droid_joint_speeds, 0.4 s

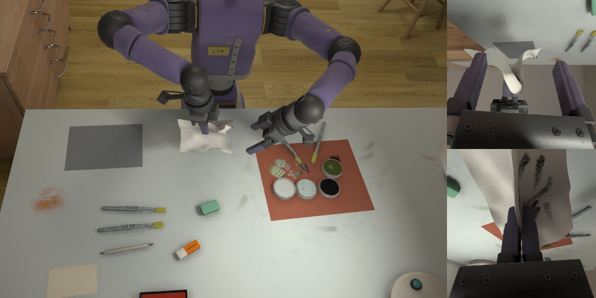R joints 130 37 -112 102 -63 72 163, 388 -79 144, 4 19 -98, -97 26 1, 2. L joints 115 33 -102 76 -44 74 111, 430 41 158, -13 -57 -81, 96 -27 3, 68. Torso joints 244. Camera 983 -156 958, -54 12 -83, 8 99 9

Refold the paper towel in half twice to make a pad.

[0.02, 0.29, 0.25, 0.23, 0.18, -0.19, -0.16, 0.97, -0.15, 0.49, 0.36, 0.35, 0.53, -0.18, 0.01, 0.00, 0.000]
